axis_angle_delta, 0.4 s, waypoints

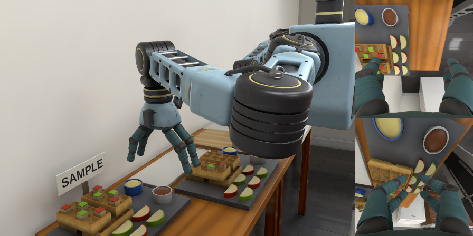R 282 -26 978, -14 35 -93, -92 -40 -2, 26, tips 19 -21 131, 19 21 131, -19 21 131, -19 -22 131. L 288 384 1049, 0 -1 -100, -100 -9 0, 112, tips 19 73 127, 19 -72 127, -19 -72 127, -19 73 128. Base. Camera -127 889 1331, 57 -78 -28, -81 -58 -4

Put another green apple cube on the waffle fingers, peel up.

right position: -3.2 -14.0 -5.1; rotation: -0.03 0.02 1.00 15.4; gripper: 2.7; thumb: 0.0 0.1 0.0; index: 0.0 0.0 0.0; middle: 0.0 0.0 0.0; ring: 0.0 0.1 -0.1
left position: 0.0 -0.1 0.0; rotation: 0.99 -0.15 0.01 0.1; thumb: 0.0 -0.1 0.1; index: 0.0 0.1 0.1; middle: 0.0 0.1 0.0; ring: 0.0 0.1 -0.1
base: 0.0 0.0 0.0
